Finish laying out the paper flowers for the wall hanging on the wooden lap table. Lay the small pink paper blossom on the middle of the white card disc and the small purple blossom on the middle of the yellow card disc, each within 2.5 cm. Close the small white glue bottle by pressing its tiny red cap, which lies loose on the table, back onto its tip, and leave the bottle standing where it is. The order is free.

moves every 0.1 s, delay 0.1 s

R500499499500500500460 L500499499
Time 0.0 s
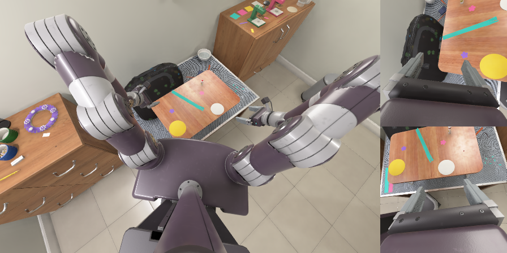C568 R576663332458573553577498564094e590553292 L447659359526574562554542427094e435548313

R498502506500501500460
R496506516501503500460
R494510526501504501485
R493512535502506501500
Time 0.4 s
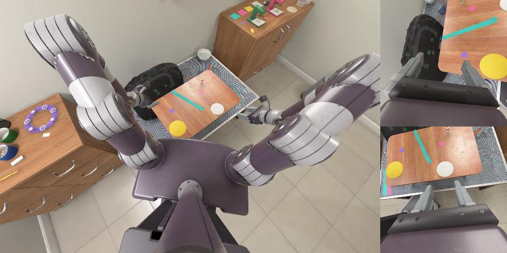C568 R575665337459573555579498561046e589554295 L447659359526574562554542427094e436548314

R491514543502507501500
R490515546502508501500
R490516548503508501500
R490517548503508501500
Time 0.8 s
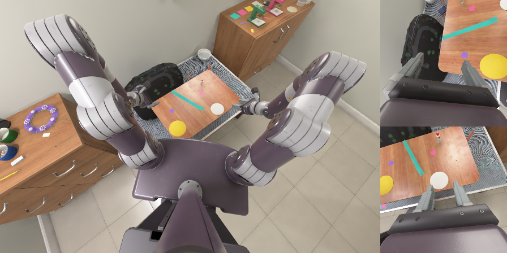C568 R571672356463571560585499553047e584562306 L447659359526574562554542427094e436548313

R490518547503509501500
R490518547503509501500
R490519547503509501500
R490521547503509501500
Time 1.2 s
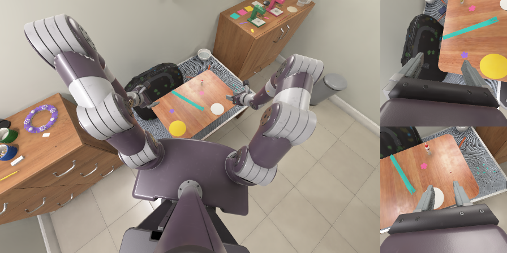C568 R567681377470569566590499543047e577573318 L447659359526574562554542427094e436548313

R491523545502508501500
R491525543502508501500
R492526538503508501500
R494526532503508501500
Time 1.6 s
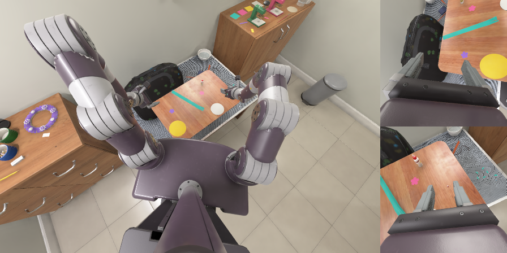C568 R562692397476566571595500532047e570588328 L447659359526574562554542427094e436548313

R496523523502506501500
R498518514501504500500
R499510507501503500500
R500503502
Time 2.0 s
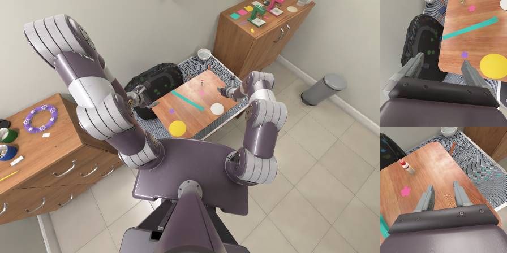C568 R561701406480565574597500525047e566601332 L447659359526574562554542427094e436548313

hold
hold
hold
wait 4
R501507498500500500474
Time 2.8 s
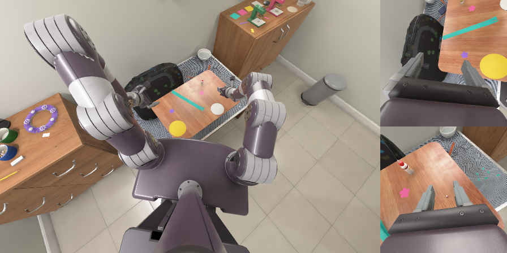C568 R561702406481564574597500524047e566603332 L447659359526574562554542427094e436548313

R502515498
R502517499
R501515499
R501511498
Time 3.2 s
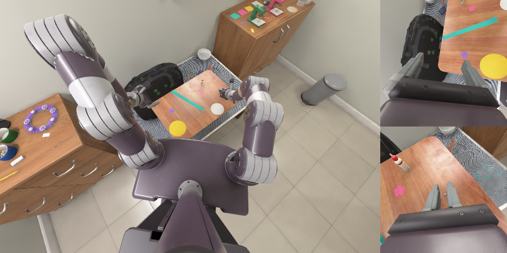C568 R561708406481565574597500524021e566608332 L447659359526574562554542427094e436548313

R500508498
R500505499
R500504499
hold
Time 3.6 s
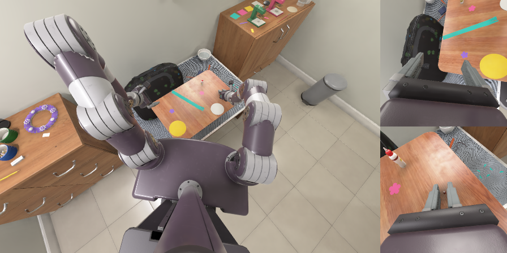C568 R561711406481564574597500524021e566612332 L447659359526574562554542427094e436548313

R500503498500500500500
hold
hold
R500503498499500500495
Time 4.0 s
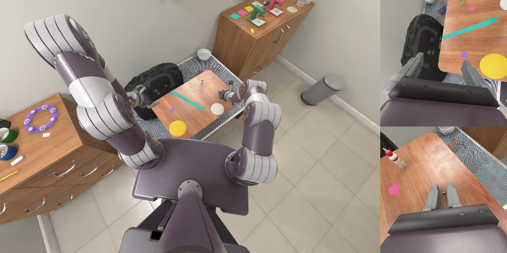C568 R562711407481563575597500524021e566613332 L447659359526574562554542427094e436548313

hold
R500503498499500500495
hold
R499503498499500500497
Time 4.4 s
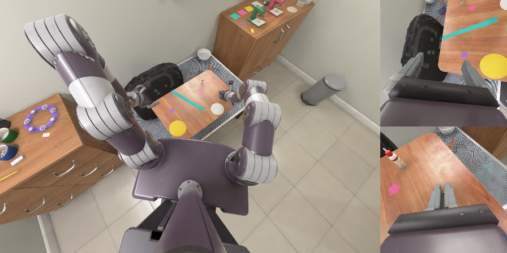C568 R562711407482563575597499524011e566613332 L447659359526574562554542427094e436548313

hold
R500503498499500500497
hold
hold
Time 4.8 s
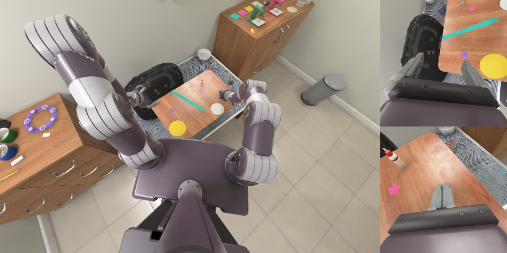C568 R562711407482563575597499524005e566613333 L447659359526574562554542427094e436548313

R500497498499500500505
R499490498
R498481500
R498477499
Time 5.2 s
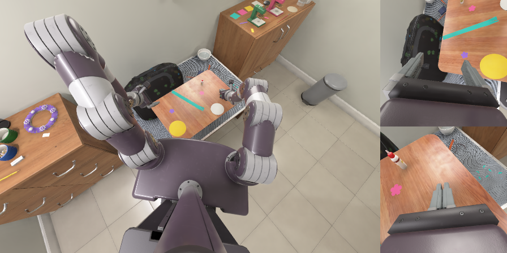C568 R561709406482564575597500524005e566610332 L447659359526574562554542427094e436548313

R497477500
R495479502
R496487502
hold
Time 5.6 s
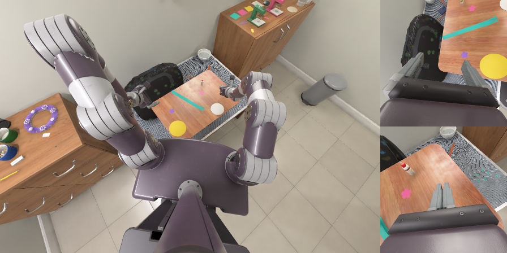C568 R560700407482564575597499524005e565602332 L447659359526574562554542427094e436548313

hold
hold
R495492501500499500500
R488484504500497500500
R478482507500496500500
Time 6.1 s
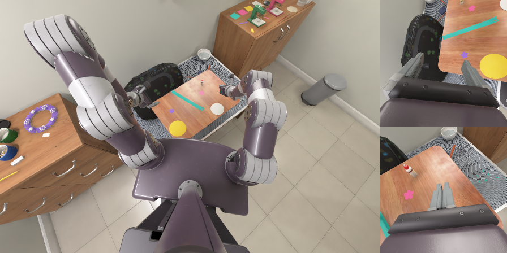C568 R558697408481564574597500525005e564600332 L447659359526574562554542427094e435548313

R470483510500496500500
R463486513500496501500
R459489515500495501500
R458494515500495500500
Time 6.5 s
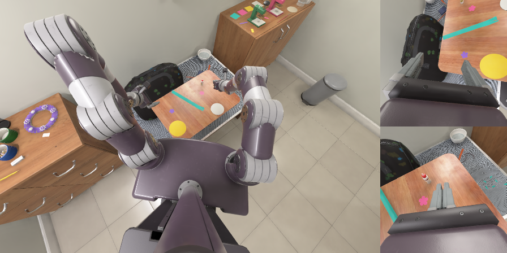C568 R544691413476564573595500531005e557595333 L447659359526574562554542427094e436548313

R458496515500495500500
R457499515500495500500
R458501514500495500500
R465502512501496500500
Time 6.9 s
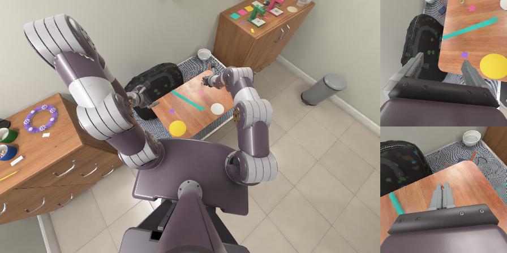C568 R525691420471565570592500538005e547599334 L447659359526574562554542427094e436548313

R473502509501497501500
R482502506501498501500
R489502503
R495501501500499500500
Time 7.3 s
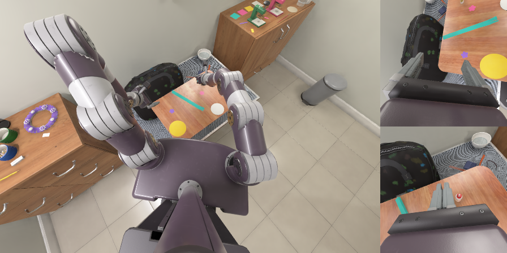C568 R515692424468564570591500542005e540605335 L447659359526574562554542427094e436548313

hold
hold
R501499498
hold
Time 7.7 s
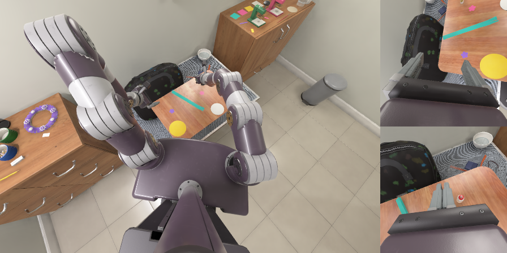C568 R514692425467564569591500542005e540606336 L447659359526574562554542427094e436548313

hold
hold
R510499500500502500500
R520500502500503500500
R523500503501504500500
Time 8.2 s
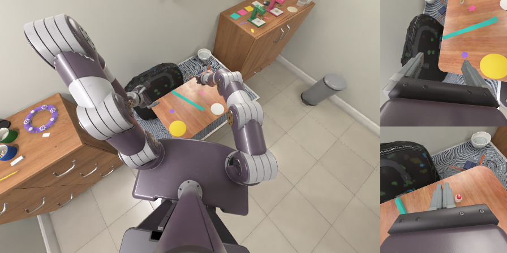C568 R516692425469565570591500541005e541606336 L447659359527574562554542427094e436548313

R522501503501504500500
R516502501
R509502500500501500500
R504502499
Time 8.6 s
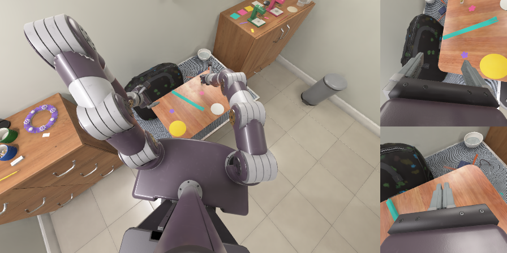C568 R524693426471564571593500537005e544606336 L447659359526574562554542427094e436548313

R501501499
hold
hold
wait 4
R501500498
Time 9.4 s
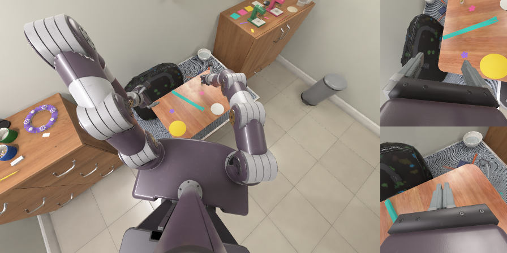C568 R525694426472564571593500537005e545607336 L447659359526574562554542427094e436548313

R500502498
R500502499
R500502499
R501501499
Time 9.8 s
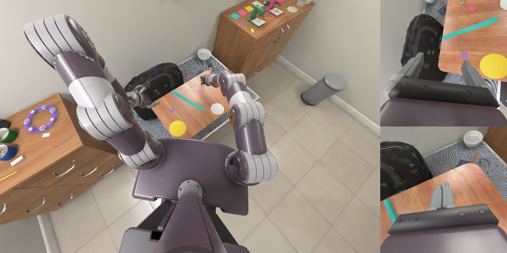C568 R524695426472564571593500537005e545608336 L447659359526574562554542427094e436548313

hold
hold
hold
R500500499500500500490
R500501499
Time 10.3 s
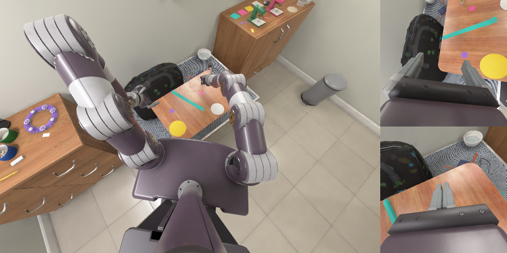C568 R524696426472564571593500537005e545609336 L447659359526574562554542427094e436548313

R501502498
R501502498
R501502499
R501504499
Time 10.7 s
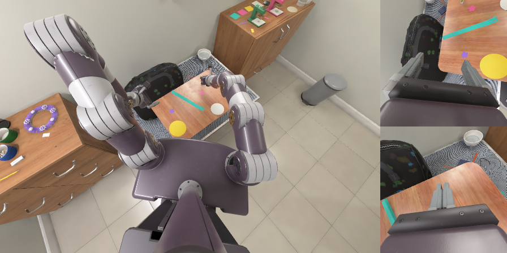C568 R524697426472564571593500537005e545610336 L447659359526574562554542427094e436548313

R501506498
R501507498
hold
R501507497
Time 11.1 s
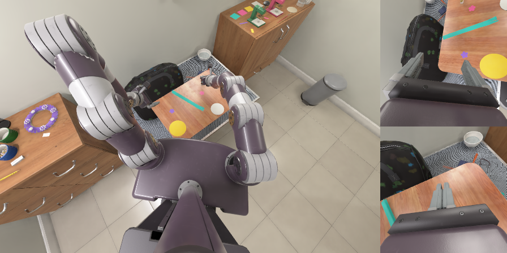C568 R525697427471563572593500537005e545611337 L447659359526574562554542427094e436548314

hold
hold
R501503497
R501500497
R500495498
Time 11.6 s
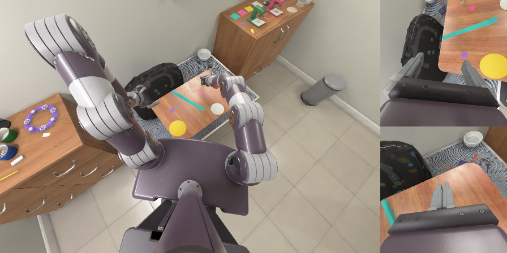C568 R525697427472563572593500537005e545611337 L447659360526574562554542427094e436548314

R500491498
R500491498
hold
hold
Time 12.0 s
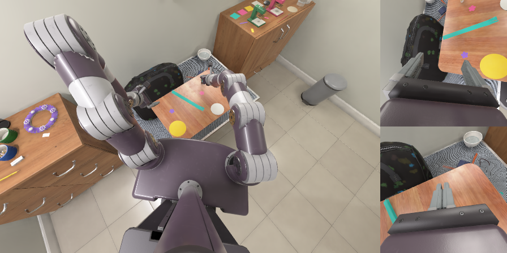C568 R524695426472564571593500537005e545608336 L447659359526574562554542427094e436548313

hold
hold
R501501499
R501504499
R501505499
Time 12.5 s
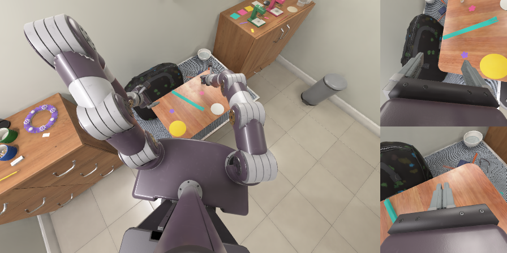C568 R524695426472564571593500537005e545608336 L447659359526574562554542427094e436548313

hold
R500501499
R500500499500500500528
hold
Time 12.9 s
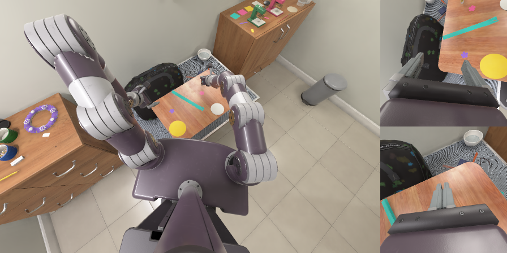C568 R524697426472564571593500537005e545610336 L447659359526574562554542427094e436548313

hold
hold
R501498498500500500509
R501493498
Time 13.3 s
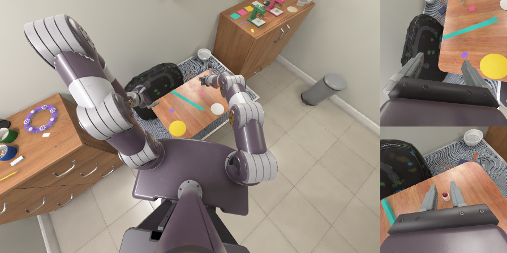C568 R524697426472564571593500537033e545610336 L447659359526574562554542427094e436548313

R501488496500500500510
R503483492
R505478489e503472499 Le500500500
R508477480e505465497 Le500500499
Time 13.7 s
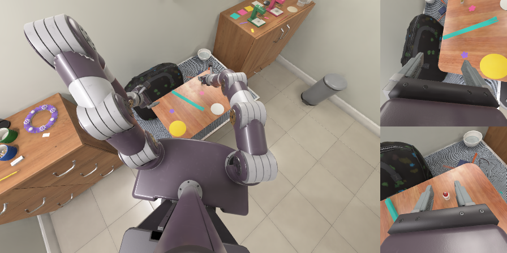C568 R525693425472564571593500537052e545605335 L447659359527574562554542427094e436548313

R510478473
R507486480
R503495492
hold
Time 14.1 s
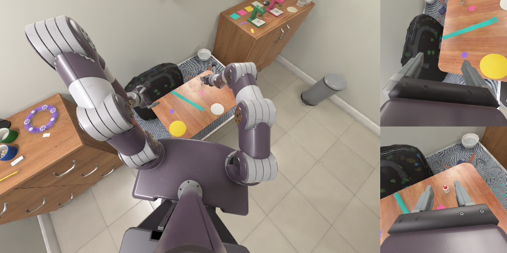C568 R528685417472564571593500537052e547592334 L447659359527574562554542427094e436548313

hold
R498505495
R496512490500499500500
R494519485499499500500
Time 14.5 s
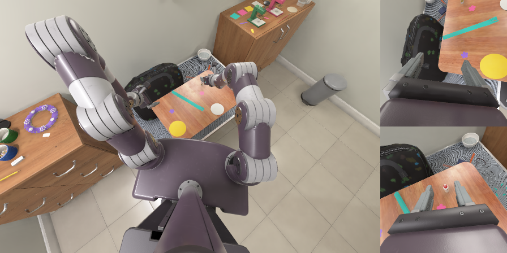C568 R528686416472565571593500537052e547592333 L447660359526574562554542427094e436548312

R492524483498499500500
R491524483
R492522484499499499500
R495518488
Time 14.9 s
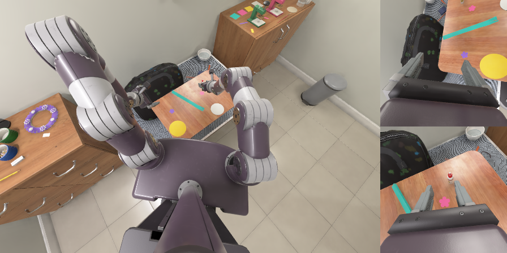C568 R525696409471566569592500538052e544598333 L447659359526574562554542427094e436548313

R497513492
R498505496
R500501497
hold
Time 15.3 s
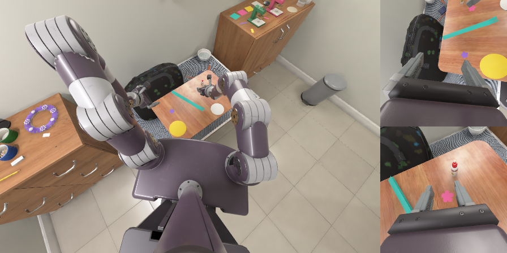C568 R523702406471567569592500539052e543602333 L447659359526574562554542427094e436548313

hold
hold
R502508499499499500467
R503516499
R503517499
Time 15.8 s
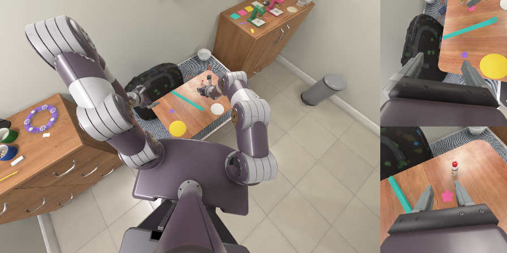C568 R523703406471567568592500539051e543603333 L447659359526574562554542427094e436548313

R503513498
R502510498
R501508498
R501506499
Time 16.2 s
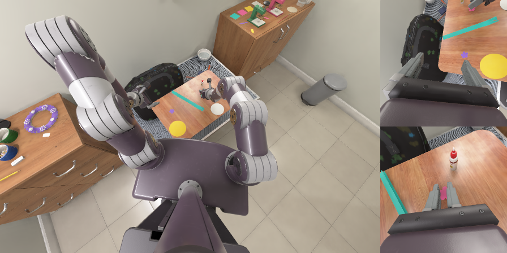C568 R524710405471567568592500540019e544610334 L447659359526574562554542427094e436548313

R501505499
hold
hold
hold
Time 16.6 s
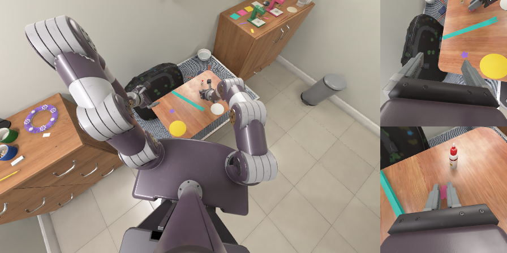C568 R524712406471567568592500540019e544612334 L447659359526574562554542427094e436548313

R501502499499500500492
hold
R501502498500500500495
R500502498
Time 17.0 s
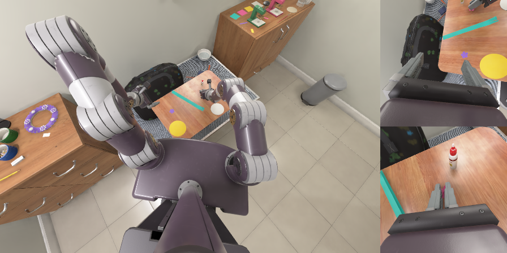C568 R524712406470567568592500540005e544612334 L447659359526574562554542427094e436548313

R500502498499500500497
hold
hold
hold
R501499498500500500497
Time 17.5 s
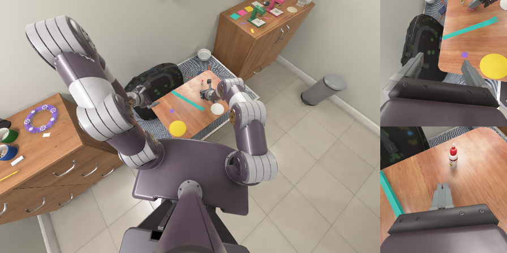C568 R524712406470567568592500540001e544612334 L447659359526574562554542427094e436548313

R501494498
R501488498
R501482497
R503481496
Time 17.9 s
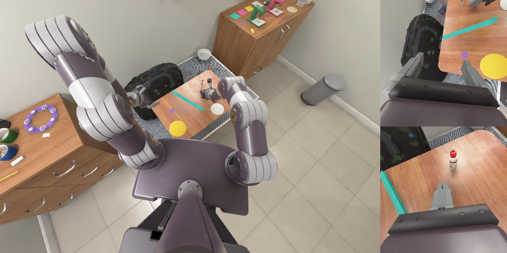C568 R524708405470567568592500540001e544609333 L447660359526574562554542427094e436548313

R505482493
R505487493
R503493497
hold
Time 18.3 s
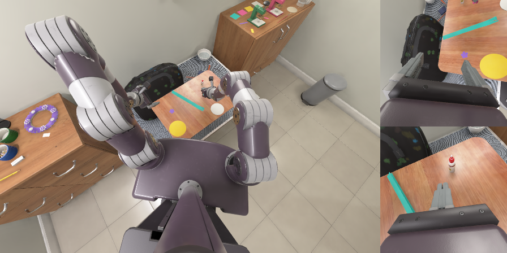C568 R526702403471567568592500539001e545601333 L447659359527574562554542427094e436548313

hold
hold
R505493493499500500500
R511487485499499500500
R517487477499498499500
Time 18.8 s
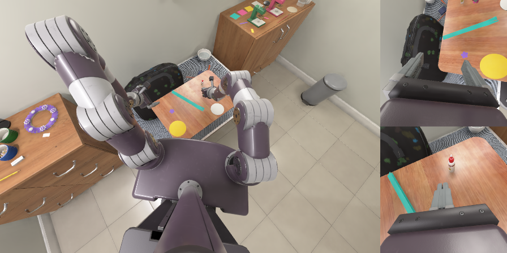C568 R527701402471567568592500540001e546600332 L447660359527574562554542427094e436548312

R522491471499497499500
R525496467499497500500
R528502464499496500500
R528507463498496499500
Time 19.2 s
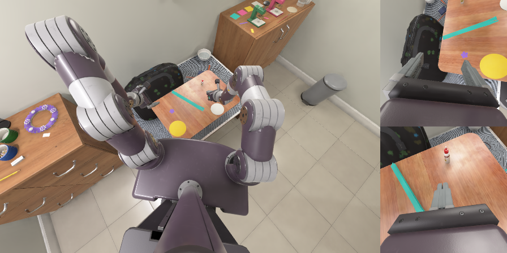C568 R535697391469569566590500543001e553592330 L447659359527574562554542427094e436548313

R527511463498496499500
R523514468
R519515475499498500500
R514516481499498500500
